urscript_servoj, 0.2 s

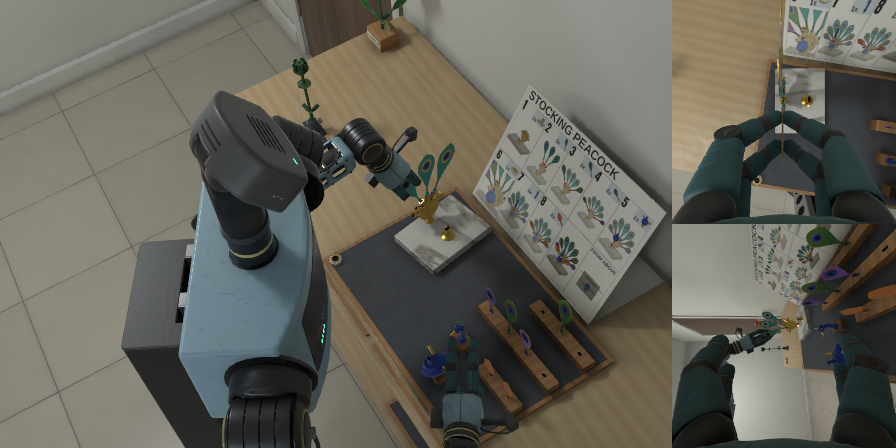R joints 0 29 -47 95 111 -38 76, 326 60 216, 11 97 -20, 4 -21 -98, 112, tips 19 -66 131, 19 66 131, -19 66 131, -19 -66 131. L joints -39 3 44 127 24 -75 97, 230 499 204, 30 26 -92, 63 -78 -2, 0, tips 18 5 131, 19 -8 131, -19 -8 131, -19 6 131. Torso joints 929. Base. Camera 310 -729 1669, -12 61 -78, 99 2 -14
servoj([0.0087, 0.4983, -0.8161, 1.6577, 1.9355, -0.6610, 1.3306]) # right
rq_move(0) # right
set_thumb([0.019, -0.066, 0.131]) # right
set_index([0.019, 0.066, 0.131]) # right
set_middle([-0.019, 0.066, 0.131]) # right
set_ring([-0.019, -0.066, 0.131]) # right
servoj([-0.6825, 0.0477, 0.7708, 2.2201, 0.4223, -1.3007, 1.6941]) # left
rq_move(255) # left
set_thumb([0.018, 0.005, 0.131]) # left
set_index([0.019, -0.008, 0.131]) # left
set_middle([-0.019, -0.008, 0.131]) # left
set_ring([-0.019, 0.006, 0.131]) # left
set_torso([0.929])
set_base([0.000, 0.000, 0.0000])

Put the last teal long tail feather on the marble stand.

servoj([0.0098, 0.4985, -0.8171, 1.6581, 1.9342, -0.6601, 1.3331]) # right
servoj([-0.6809, 0.0491, 0.7706, 2.2185, 0.4223, -1.3019, 1.6945]) # left
rq_move(248) # left
set_thumb([0.018, 0.009, 0.131]) # left
set_index([0.019, -0.013, 0.131]) # left
set_middle([-0.019, -0.012, 0.131]) # left
set_ring([-0.019, 0.010, 0.131]) # left
